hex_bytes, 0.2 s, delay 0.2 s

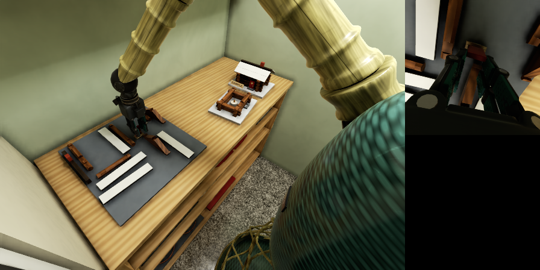R -261 568 570, -1 100 0, 63 1 77, 29. Base. Camera 639, 2 73 69, 100 -3 0

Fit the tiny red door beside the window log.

7C68627247F68047FED40800800800
